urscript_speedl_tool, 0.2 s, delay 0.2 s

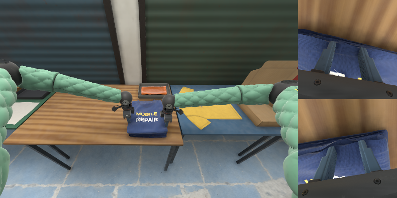R 123 643 462, 1 100 0, 2 0 -100, 40. L -147 642 494, 0 100 0, -3 0 100, 41. Base. Head 0 41. Camera 1512, 0 67 75, 100 0 0

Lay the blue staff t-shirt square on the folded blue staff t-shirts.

speedl(in_tool([-0.007, -0.001, 0.022, 0.00, 0.00, 0.00]), a=5) # right
rq_move(162) # right
speedl(in_tool([-0.001, -0.001, 0.022, 0.00, 0.00, 0.00]), a=5) # left
rq_move(161) # left
set_base([0.000, 0.000, 0.00])
set_head([0.00, 0.00])
